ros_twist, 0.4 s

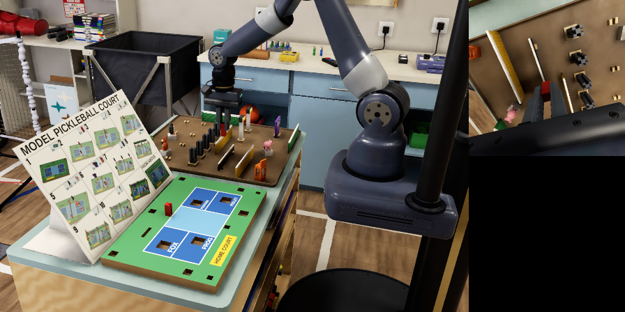R 520 -108 124, 0 -1 -100, 100 -3 0, 13. Base. Camera 120 1118 656, 25 -86 -44, -96 -29 1

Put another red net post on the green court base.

twist: {linear: {x: -0.079, y: 0.228, z: -0.016}, angular: {x: 0.00, y: 0.00, z: 0.00}}
gripper: {position: 0.000}
cmd_vel: {linear: {x: 0.000, y: 0.000}, angular: {z: 0.000}}
